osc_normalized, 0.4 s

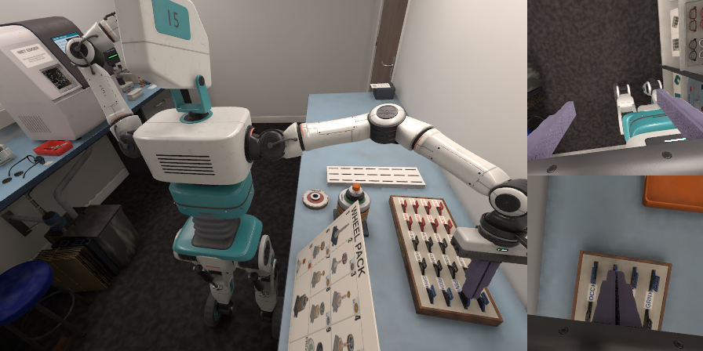R -215 -738 84, -21 0 -98, 1 100 0, 2. L 335 163 433, 0 0 -100, 0 -100 0, 128. Base. Camera -566 -377 700, 75 22 -62, 20 -97 -11

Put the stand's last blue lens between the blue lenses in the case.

[0.000, -0.005, -0.064, 0.000, 0.000, 0.000, 1.00, 0.000, 0.000, 0.000, 0.000, 0.000, 0.000, -1.00, 0.000, 0.000, 0.000]
